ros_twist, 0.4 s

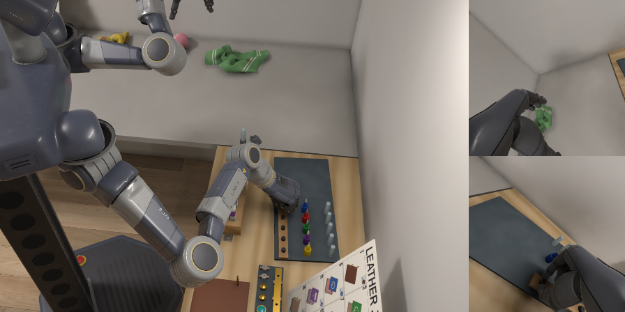R 540 -249 29, 0 0 -100, 89 -45 0, 1, tips 15 35 123, 16 58 125, 6 44 71, -10 40 62, -21 39 57. L 478 262 381, 0 0 -100, -100 0 0, 96, tips 15 12 123, 21 -106 124, 4 -106 125, -13 -107 122, -28 -104 102. Base. Camera 97 -908 1041, 28 63 -72, 91 -40 0

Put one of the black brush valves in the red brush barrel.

right_twist: {linear: {x: 0.000, y: -0.001, z: 0.008}, angular: {x: 0.00, y: 0.00, z: 0.00}}
right_gripper: {position: 0.000}
right_thumb: {thumb_x: 0.002, thumb_y: 0.009, thumb_z: -0.003}
right_index: {index_x: 0.003, index_y: -0.010, index_z: -0.003}
right_middle: {middle_x: 0.000, middle_y: 0.000, middle_z: -0.006}
right_ring: {ring_x: 0.000, ring_y: 0.000, ring_z: -0.007}
right_little: {little_x: -0.001, little_y: 0.003, little_z: -0.005}
left_twist: {linear: {x: 0.001, y: 0.000, z: 0.000}, angular: {x: 0.00, y: 0.00, z: 0.00}}
left_gripper: {position: 0.096}
left_thumb: {thumb_x: 0.000, thumb_y: 0.000, thumb_z: 0.000}
left_index: {index_x: 0.000, index_y: 0.000, index_z: 0.000}
left_middle: {middle_x: 0.000, middle_y: 0.000, middle_z: 0.000}
left_ring: {ring_x: 0.000, ring_y: 0.000, ring_z: 0.000}
left_little: {little_x: 0.000, little_y: 0.000, little_z: 0.000}
cmd_vel: {linear: {x: 0.000, y: 0.000}, angular: {z: 0.000}}
